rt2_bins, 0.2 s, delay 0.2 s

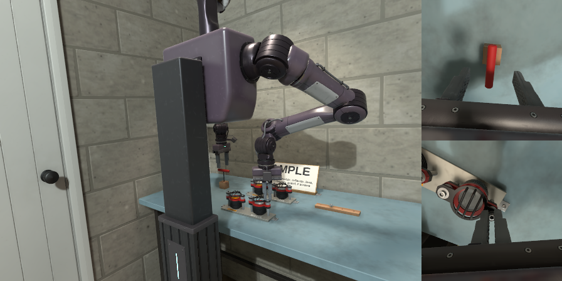R 241 -87 89, 0 0 -100, 55 -84 0, 7. L 457 313 139, 0 0 -100, -100 -1 0, 65. Base. Camera -600 -561 439, 74 67 -11, 66 -75 -7

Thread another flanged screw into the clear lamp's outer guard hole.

0 128 129 129 129 128 126 238 128 128 128 128 128 128 105 128 128 128
